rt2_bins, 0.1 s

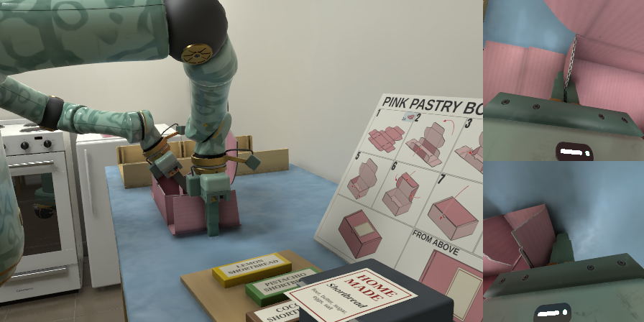R 479 -116 12, 0 3 -100, -20 -98 -3, 0. L 552 170 18, 53 -10 -84, -21 -98 -1, 2. Base. Camera 122 -868 317, 48 85 -20, 86 -50 -4

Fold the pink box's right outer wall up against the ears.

0 128 127 130 135 126 128 255 128 128 128 128 128 128 255 128 128 128
